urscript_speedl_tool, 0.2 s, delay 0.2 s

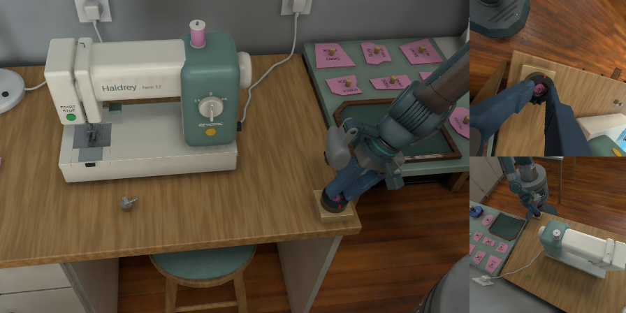R 242 766 552, -40 92 -6, -91 -40 -12, 25. Camera 833, 3 77 64, 100 -4 0

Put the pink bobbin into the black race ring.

speedl(in_tool([-0.001, 0.020, -0.033, 0.00, 0.00, 0.00]), a=5)
rq_move(182)
